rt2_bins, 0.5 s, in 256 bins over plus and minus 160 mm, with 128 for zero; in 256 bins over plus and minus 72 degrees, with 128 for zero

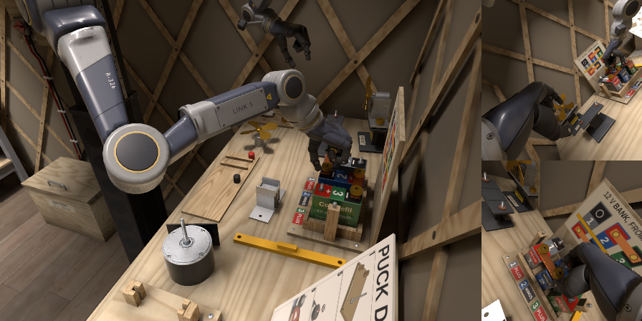R 520 0 132, 1 0 -100, 88 47 1, 15, tips 15 26 124, 15 68 125, 7 43 75, -10 40 66, -21 39 59. L 364 346 260, 48 -21 -85, -78 35 -52, 31, tips 15 -15 125, 15 -78 125, 6 -43 74, -10 -41 66, -22 -39 59. Base. Camera 579 -625 574, -34 75 -57, 92 38 -5

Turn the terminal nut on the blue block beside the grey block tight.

0 128 128 127 128 128 128 233 128 132 128 128 124 128 128 128 128 128 128 128 128 128 128 128 128 128 128 128 128 174 128 128 128 128 128 128 128 128 128 128 128 128 128 128 128 128 128 128
